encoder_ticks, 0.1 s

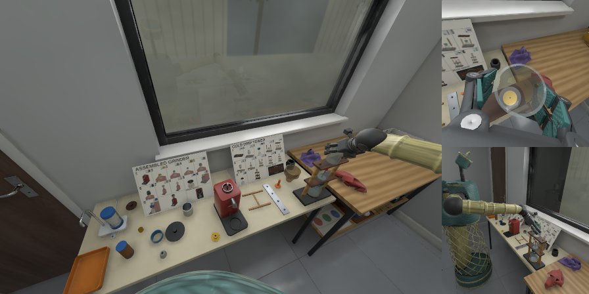R joints 114 59 59 104 65 50 58, 882 -379 360, 66 -1 -75, -2 -100 -1, 80. Torso joints 739. Base. Camera 134 24 842, 76 23 -60, 29 -96 0
3344,2721,2725,3227,2788,2614,2703,80,739,0,0,2048

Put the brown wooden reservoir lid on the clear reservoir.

3349,2724,2725,3231,2791,2618,2702,80,740,0,0,2048
